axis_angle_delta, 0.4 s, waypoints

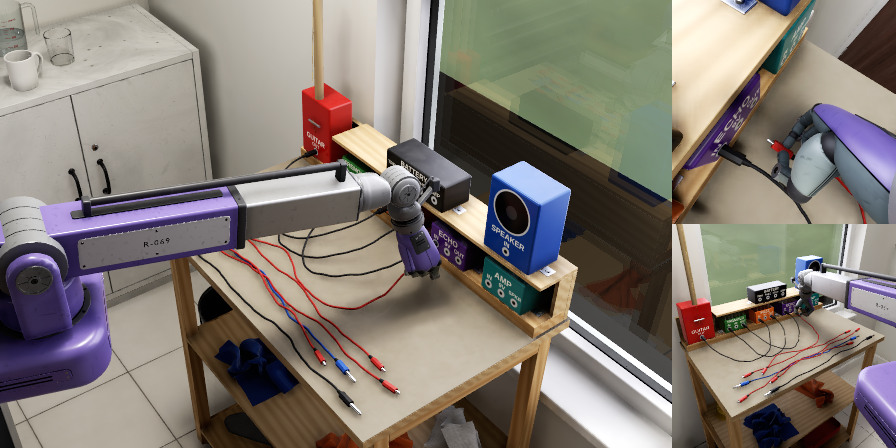R 787 102 884, 6 50 -86, 30 -83 -46, 0, tips 18 39 104, 19 57 103, 7 32 70, -8 29 64, -17 31 57. Base. Camera 227 -1182 2053, 22 76 -61, 96 -28 0

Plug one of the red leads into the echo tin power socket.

position: 3.3 1.2 -0.4; rotation: -0.31 -0.87 -0.38 1.3; gripper: 0.0; thumb: 0.4 2.4 -2.1; index: 0.5 -2.0 -1.6; middle: 0.0 0.0 0.0; ring: 0.0 0.0 -0.1; little: 0.0 0.0 0.1
base: 0.0 0.0 0.0
